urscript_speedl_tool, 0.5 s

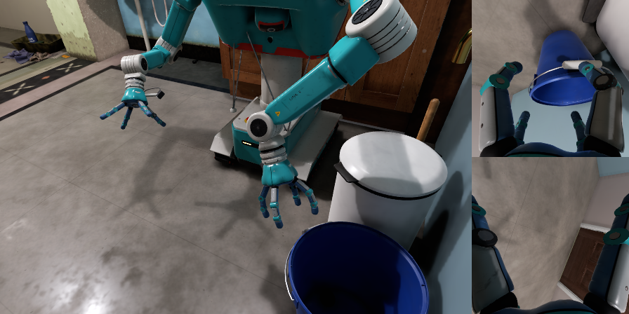R -369 518 836, 0 70 -71, -71 -50 -49, 126, tips 0 -105 99, 104 0 101, 0 104 100, -104 0 101. L 90 554 475, 22 84 -50, 48 35 81, 110, tips 0 62 123, 61 0 123, 0 -62 123, -62 0 123. Camera 871, -4 62 78, 100 7 0

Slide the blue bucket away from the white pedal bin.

speedl(in_tool([0.000, 0.000, 0.000, 0.00, 0.00, 0.00]), a=5) # right
rq_move(0) # right
set_thumb([0.000, 0.000, 0.000]) # right
set_index([0.000, 0.000, 0.000]) # right
set_middle([0.000, 0.000, 0.000]) # right
set_ring([0.000, 0.000, 0.000]) # right
speedl(in_tool([0.082, -0.035, -0.139, 0.45, 0.09, 0.40]), a=5) # left
rq_move(0) # left
set_thumb([0.000, 0.045, -0.016]) # left
set_index([0.049, 0.000, -0.018]) # left
set_middle([0.000, -0.049, -0.018]) # left
set_ring([-0.046, 0.000, -0.018]) # left
